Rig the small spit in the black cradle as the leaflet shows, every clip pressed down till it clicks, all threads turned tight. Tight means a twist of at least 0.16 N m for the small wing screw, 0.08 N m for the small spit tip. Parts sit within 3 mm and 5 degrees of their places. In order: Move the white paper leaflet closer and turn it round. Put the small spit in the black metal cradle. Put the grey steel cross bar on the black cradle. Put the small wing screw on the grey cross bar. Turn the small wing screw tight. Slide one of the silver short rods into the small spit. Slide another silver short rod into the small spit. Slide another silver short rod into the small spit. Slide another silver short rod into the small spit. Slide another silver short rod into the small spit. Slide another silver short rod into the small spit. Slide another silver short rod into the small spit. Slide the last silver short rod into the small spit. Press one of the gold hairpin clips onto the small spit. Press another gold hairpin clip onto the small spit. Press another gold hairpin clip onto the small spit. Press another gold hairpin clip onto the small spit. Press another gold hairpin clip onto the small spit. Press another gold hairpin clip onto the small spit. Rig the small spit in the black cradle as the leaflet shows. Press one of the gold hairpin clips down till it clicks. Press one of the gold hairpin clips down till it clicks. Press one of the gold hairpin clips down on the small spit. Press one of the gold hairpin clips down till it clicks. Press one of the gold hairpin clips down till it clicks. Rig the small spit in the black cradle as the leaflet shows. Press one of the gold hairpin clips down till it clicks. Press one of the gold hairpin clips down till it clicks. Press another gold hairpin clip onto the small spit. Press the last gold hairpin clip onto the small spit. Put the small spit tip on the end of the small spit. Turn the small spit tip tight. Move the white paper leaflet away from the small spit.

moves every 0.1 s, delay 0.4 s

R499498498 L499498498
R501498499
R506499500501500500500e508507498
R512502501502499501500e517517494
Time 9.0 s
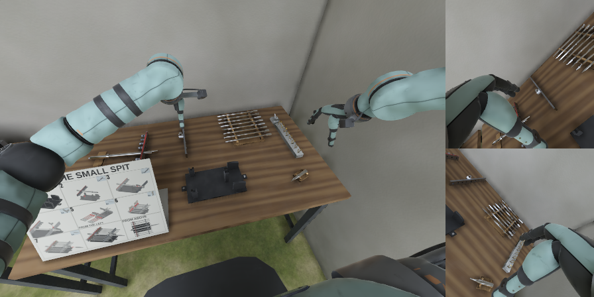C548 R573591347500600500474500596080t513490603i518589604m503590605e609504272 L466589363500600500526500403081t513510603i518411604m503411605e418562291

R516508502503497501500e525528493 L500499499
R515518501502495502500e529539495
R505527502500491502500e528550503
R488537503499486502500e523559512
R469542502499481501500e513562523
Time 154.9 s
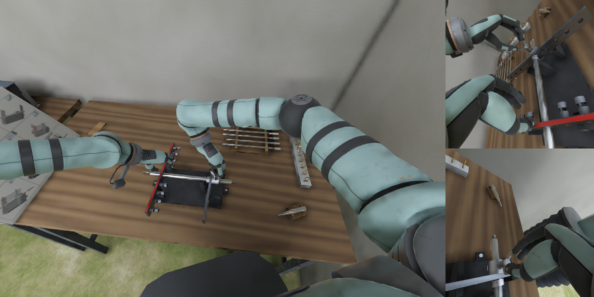C550 R496627330499600499573500431017t513524604i518554605m503554605e543562322 L451628332495598521408504460026t512480604i518441605m503441605e387550269

R504512499500540499500
R505512499500554499500t500499501e515513500
R505512498499559499500e525516500
R505512497498559499500t501498502e533513500
R503512495498560499500t502498502
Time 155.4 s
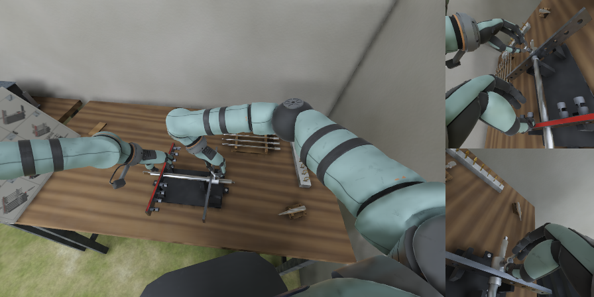C550 R495628332499600500587501451016t512525604i518554605m504553605e540564322 L451628333495598521408504460026t512480604i518441605m503441605e387550271

R502512495498560499500
R501512495498559499500
R500512496497559500500t503500502
R499512497497560501500i500502501e544504489
R499512497497558501500
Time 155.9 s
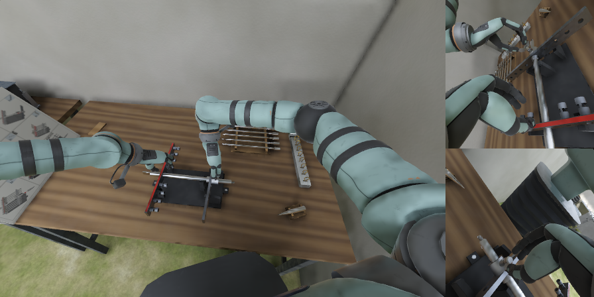C550 R496628331499600502500502400016t511524604i518553605m503554605e556566323 L451628333495598521408504460026t512480604i518441605m503441605e387550270

R499513498497553501500t504503501i499503502
R498513498498549501500t505503501i499503501
R498513497498547502500t506504501e514509492
R497512497497546503500t506505500e514539484
R497511499498548503500t507506499e506551482
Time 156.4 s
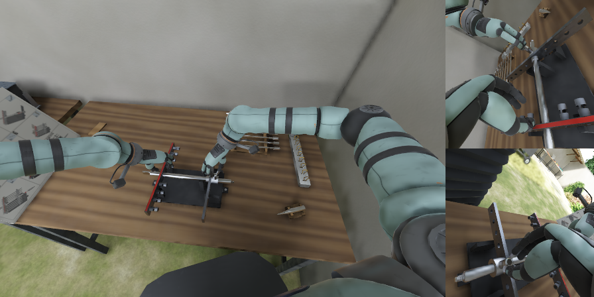C550 R495628330501600503410502456019t510522605i518553605m503554605e580565319 L450628333495598521408504460026t512480604i518441605m503441605e387550271

R497511500500554503500t509508499i501500500
R497510500501551503500t510508499i501499500
R497509500501530504500t511509499i501499499m500501500
Rt511509499
R498511500500502502500t511509499
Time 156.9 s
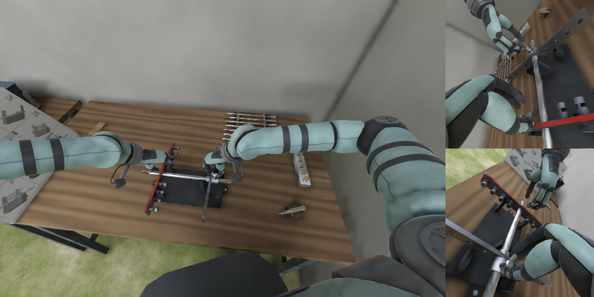C550 R495629330503600500410502543021t509520606i517555606m503553605e587572314 L450628333495598521408504460026t512480604i518441605m503441605e387550270

Rt512510498
hold
Rt511510498
R497509499
R497505499t510511498
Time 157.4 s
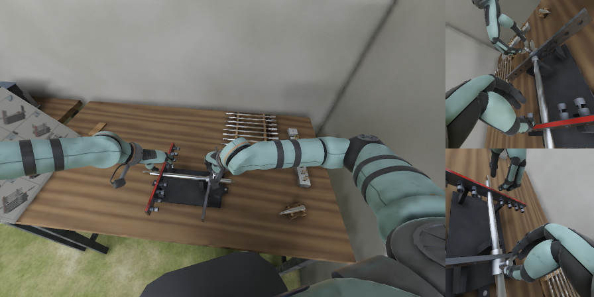C550 R495629331501600501439500579020t510522605i518554605m503555605e583581313 L450628333495598521408504460026t512480604i518441605m503441605e387550271

R497502499500485501500m501499500
R498498498499461501500
R499495496499448502500
R499493496500446502500t503510497
R499493497500447502500t501508498m501499500
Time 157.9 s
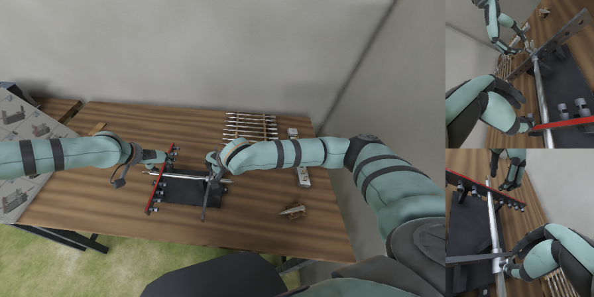C550 R495628330501600500439501579019t514523605i518555605m503555605e583581313 L450628333495598521408504460026t512480604i518441605m503441605e387550271

R499494499500449502500
R499496500500448502500t496502500
R501497501500445501500t494494501m499500500
R501498501500443501500t494492501
R501498501500442501500
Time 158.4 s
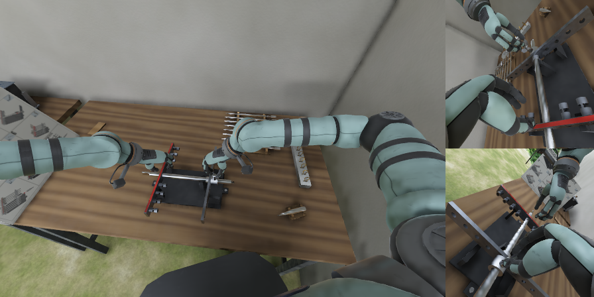C550 R496627328502600500400502501012t520529604i518555605m504554605e587566315 L450628332495598520408504460026t512480604i518441605m503441605e387550269

R501498501500442500500
R500498500501442499500
R500498501501442499500
R500499501501443499500
R500499501502443499500
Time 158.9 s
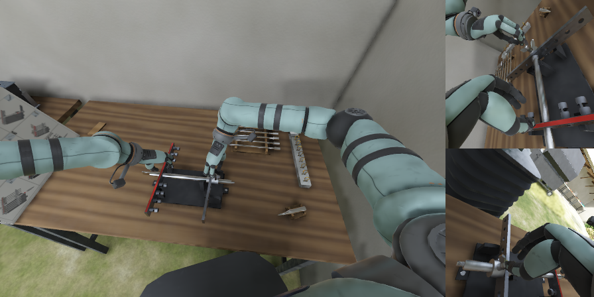C550 R496626329499600500450500413015t514526604i518555605m503554605e570569320 L451628332495598520408504460026t512480604i518441605m503441605e387550269

R500499502502442499500
R499501501501447499500e478495497
R500505500501460499500
R500508500501478500500
R501509500501500500500t499500501
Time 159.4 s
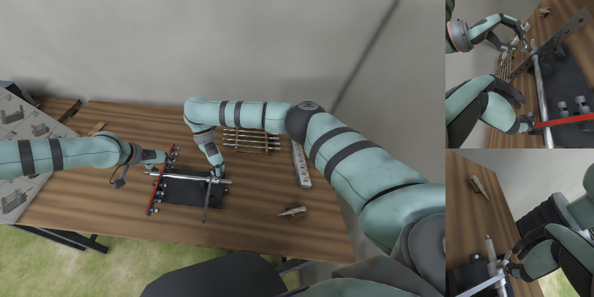C550 R497626330499600499556500417017t513525604i518555605m503554605e546566321 L451628332495598521408504460026t512480604i518441605m503441605e387550269

R503512499501521499500t498498501
R504512499500541499500t498497502
R505513499499554500500
R506513499498558499500t499496502
R506513498498559499500t501496502i499500501
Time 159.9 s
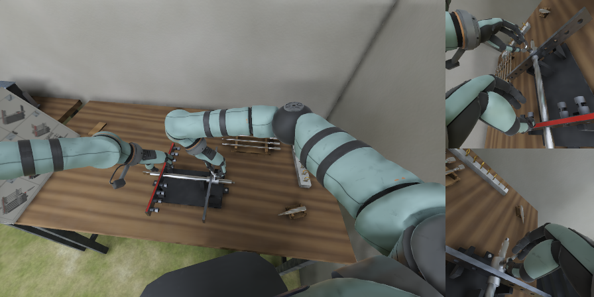C550 R495628331499600500592501461015t514527603i518555605m503554605e540566321 L451628333495598521408504460026t512480604i518441605m503441605e387550270

R505513497498559499500t504496502
R502509496498559499500i500507503
R501503496499560500500t502501500i500512504
R500502495499560500500t500502499i501516504
R500502495500559500500i501518505
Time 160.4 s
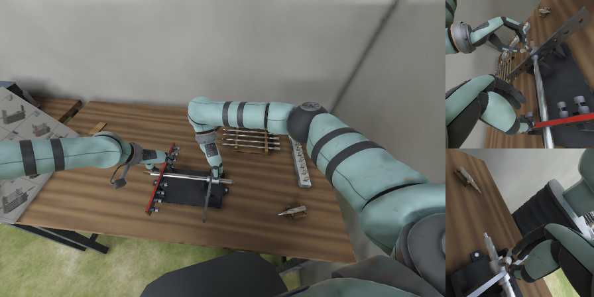C550 R496629331499600502522502403014t510524604i518548603m503554605e552568322 L451628333495598521408504460026t512480604i518441605m503441605e388550270

R499502495500558500500i501521505
R498502495500556501500i501523505
R497502496500554501500i502525505
R496503495499552501500i502526504e514508491
R494503496499551502500i502527504e507534485
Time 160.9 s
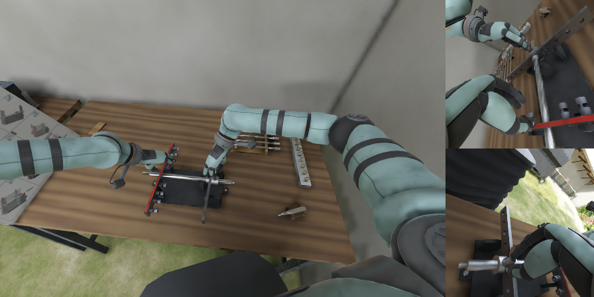C550 R496631330501600501422501437012t513524605i517543602m503554605e577571317 L451628332495598521408504460026t512480604i518441605m503441605e387550269

R493503498499553502500i502529504e497543484
R493503499500557501500i503530504
R493503501500559500500i503531504 L498499499500500500500
R494503502500558501500i503532503
R495503503501541501500i503533503 L498500501
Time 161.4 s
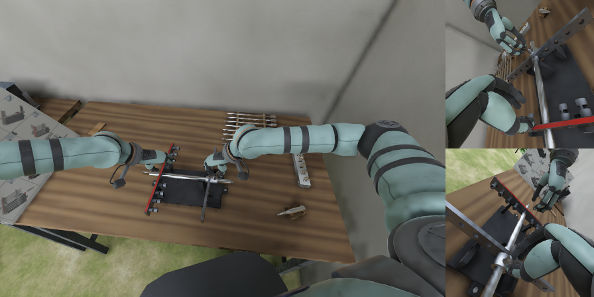C550 R496631329501600501405501533013t512524604i517546603m503554605e588574312 L450628333495598521408504460026t512480604i518441605m503441605e386550270

R495503504501518500500i504533502
Ri504533502
R497503504i504534501m501500500
Ri505535501
R496504505499509501500i505535501
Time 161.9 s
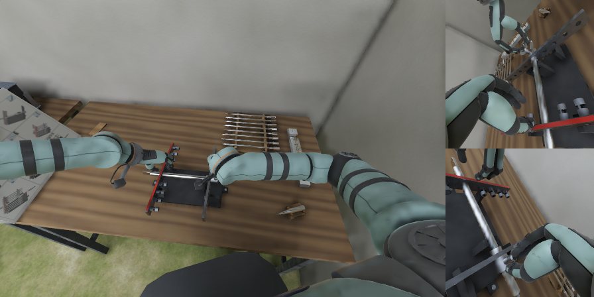C550 R495631330500600501475499597014t512525604i517549604m503554605e575593309 L450628333495598521408503460026t512480604i518441605m503441605e387550271

R496503505499520501500i505536500
R496503505500518500500
Ri505536500m500499500
Ri505536499
hold
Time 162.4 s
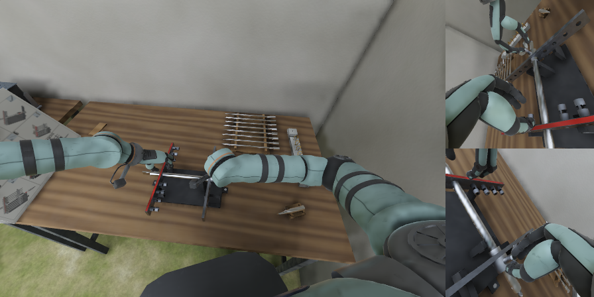C550 R494631330500600501483499599015t512525604i517550604m504555605e572595308 L450628333495598521408503460026t512480604i518441605m503441605e386550271

R497504506499501501500i506537499m499498499
Ri506536500
R497503507500504501500
R496503507500514500500m500499500
R496503508499521500500e478513492
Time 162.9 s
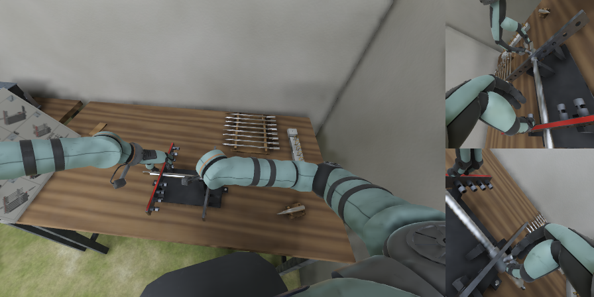C550 R494631330501600501498499600016t512524604i517552604m504555605e568599307 L450628334495598521408503460026t512480604i518441605m503441605e387550272

R497503508499514501500m501501500
hold
hold
R498500508500501500500
R498497508500497500500m500500501
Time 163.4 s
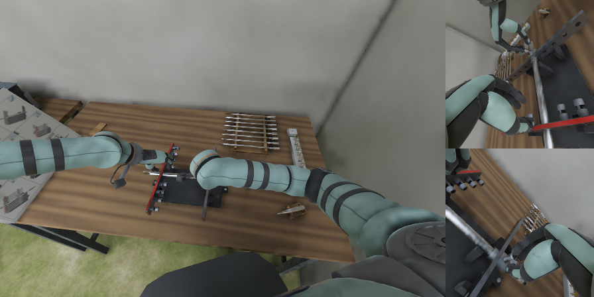C550 R494631330500600500516499599016t512524604i518552605m503553605e563603304 L450628334495598521408504460026t512480604i518441605m503441605e387550272

R499494507500477500500
R500491506500455501500
R501491501499444501500i499492500
R503491497499442501500i495473501
R503493494499442502500i495472500
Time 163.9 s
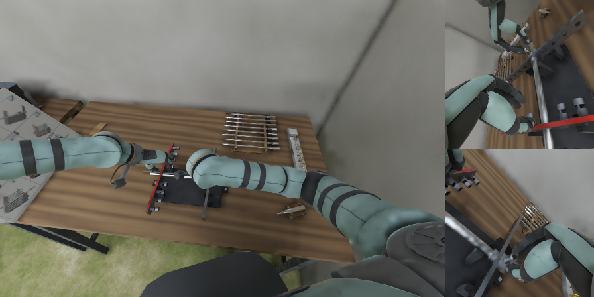C550 R494630330500600500517500599017t512524604i518554606m504555605e562603304 L450628334495598521408504460026t512480604i518441605m503441605e387550272

R501494495500441502500i497482499
R501496499500442502500i499492499
R502498501499443501500
R502498502499443501500e487489511
R501497502499443502500
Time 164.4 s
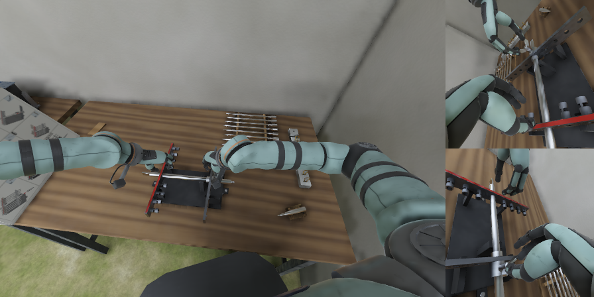C550 R494627329502600500426501567021t513524604i518562607m503554606e585583309 L451628332495598520408503460026t512480604i518441605m503441605e387550269

R501496501499443502500
R501496500499442501500
R500497500500442500500
R500498501500442500500
R500499501500442499500
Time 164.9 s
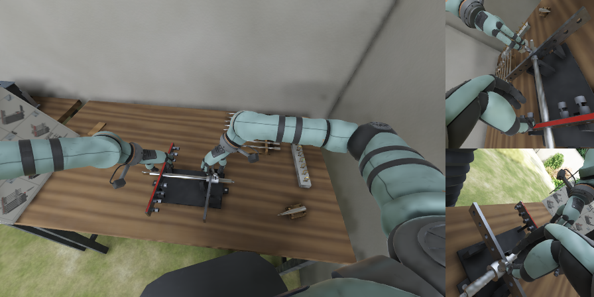C550 R496627329501600501407501464017t512525604i517554606m504554606e584573314 L451628332495598520408503460026t512480604i518441605m503441605e387550269

R500500501501445499500
R501503501501458499500
R501507500501474499500
R501508499501496499500
R502511499500517499500
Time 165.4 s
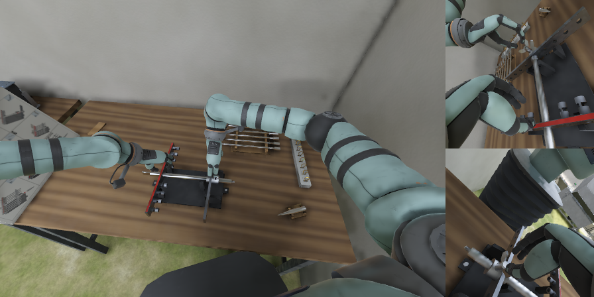C550 R496626330499600500492500400017t512525604i517554606m504554606e559571321 L451628332495598521408503460026t512480604i518441605m503441605e387549269

R502512499500536500500
R502513499500545500500
R502512500499531500500t502503501i500503501
R502512500499512500500i500504501
R502512500t505503501
